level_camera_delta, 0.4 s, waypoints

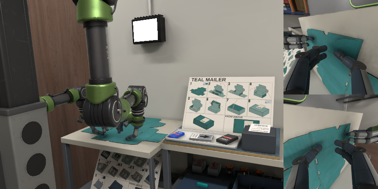R -113 376 1156, -57 70 44, -66 -70 26, 32, tips 0 -32 149, 12 18 147, -12 18 147. L -226 384 1225, 66 70 -27, -56 70 44, 17, tips 0 17 145, 12 -17 146, -12 -17 146. Base. Camera 418, -1 16 99, 100 6 0

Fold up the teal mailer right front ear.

R574484457500500500491t500510497i500501500m500501500 L502506498500500500509t500509503i500501499m500501499 B500500500
